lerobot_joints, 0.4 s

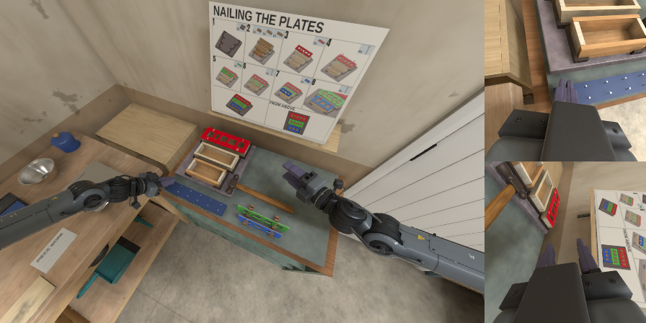R joints 88 63 -120 126 17 -19 -16, 520 -106 231, 70 67 -26, 18 18 97, 45. L joints 59 81 -92 106 -17 1 70, 501 366 60, 57 -42 -71, -60 -80 0, 2. Torso joints 389. Base. Head 8 58. Camera 228 10 728, 53 7 -85, 14 -99 0
{"right_j1.pos": 87.7, "right_j2.pos": 62.8, "right_j3.pos": -120.4, "right_j4.pos": 125.9, "right_j5.pos": 16.9, "right_j6.pos": -18.9, "right_j7.pos": -16.1, "right_grip.pos": 47, "left_j1.pos": 59.3, "left_j2.pos": 81.3, "left_j3.pos": -91.9, "left_j4.pos": 106.2, "left_j5.pos": -16.7, "left_j6.pos": 1.2, "left_j7.pos": 70.2, "left_grip.pos": 2, "t1.pos": 388.7, "forward.pos": 0.0, "left.pos": 0.0, "turn_left.pos": 0.0, "pan.pos": 8.0, "tilt.pos": 57.9}

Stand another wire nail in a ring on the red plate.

{"right_j1.pos": 87.7, "right_j2.pos": 62.8, "right_j3.pos": -120.4, "right_j4.pos": 125.8, "right_j5.pos": 16.9, "right_j6.pos": -18.8, "right_j7.pos": -16.1, "right_grip.pos": 47, "left_j1.pos": 64.7, "left_j2.pos": 83.1, "left_j3.pos": -86.2, "left_j4.pos": 110.1, "left_j5.pos": -26.7, "left_j6.pos": 0.4, "left_j7.pos": 75.2, "left_grip.pos": 0, "t1.pos": 388.7, "forward.pos": 0.0, "left.pos": 0.0, "turn_left.pos": 0.0, "pan.pos": 7.9, "tilt.pos": 58.0}
